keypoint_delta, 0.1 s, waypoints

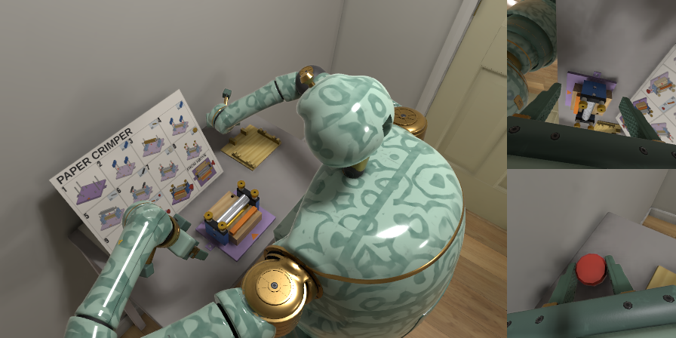R -103 970 1010, -7 70 71, 99 0 10, 42. L -151 832 443, 23 93 29, -78 0 63, 90. Base. Camera 996, 1 78 63, 100 -1 0

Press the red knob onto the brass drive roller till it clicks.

R509445485524525475502526464 L500500499 B500500500
